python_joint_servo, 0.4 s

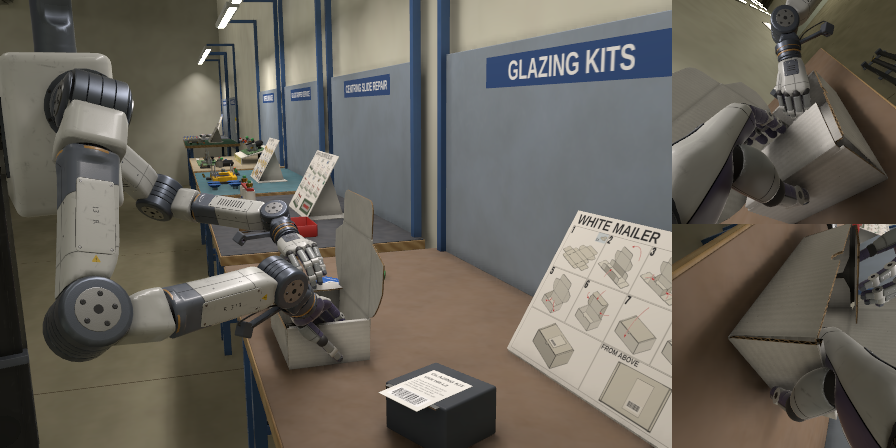R joints -17 33 -3 112 46 -46 -77, 447 -290 19, 54 -26 -80, 33 94 -8, 5, tips 15 36 123, 20 55 124, 4 56 124, -12 56 122, -27 56 109. L joints 44 22 -67 79 109 -47 -85, 490 -76 87, 8 -48 -87, 23 86 -45, 76, tips 15 -5 126, 20 -95 126, 4 -97 125, -12 -94 122, -28 -95 107. Torso joints 846. Base. Camera -102 -1285 480, 48 86 -18, 87 -49 -3
right.servo_j([-0.294, 0.577, -0.050, 1.953, 0.811, -0.800, -1.346])
right.gripper.move(0.005)
right.move_thumb(0.015, 0.036, 0.123)
right.move_index(0.020, 0.055, 0.124)
right.move_middle(0.004, 0.056, 0.124)
right.move_ring(-0.012, 0.056, 0.122)
right.move_little(-0.027, 0.056, 0.109)
left.servo_j([0.763, 0.388, -1.162, 1.376, 1.903, -0.819, -1.485])
left.gripper.move(0.076)
left.move_thumb(0.015, -0.005, 0.126)
left.move_index(0.020, -0.095, 0.126)
left.move_middle(0.004, -0.097, 0.125)
left.move_ring(-0.012, -0.094, 0.122)
left.move_little(-0.028, -0.095, 0.107)
torso.move(0.846)
base.move(0.000, 0.000, 0.000)

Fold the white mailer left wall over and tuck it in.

right.servo_j([-0.289, 0.573, -0.056, 1.939, 0.807, -0.799, -1.348])
right.gripper.move(0.000)
right.move_thumb(0.018, 0.053, 0.117)
right.move_index(0.020, 0.050, 0.122)
right.move_middle(0.004, 0.055, 0.124)
right.move_ring(-0.013, 0.055, 0.121)
right.move_little(-0.027, 0.057, 0.109)
left.servo_j([0.830, 0.382, -1.253, 1.413, 1.744, -0.769, -1.359])
left.gripper.move(0.060)
left.move_thumb(0.016, -0.015, 0.126)
left.move_index(0.021, -0.086, 0.127)
left.move_middle(0.004, -0.091, 0.125)
left.move_ring(-0.012, -0.090, 0.122)
left.move_little(-0.027, -0.092, 0.108)
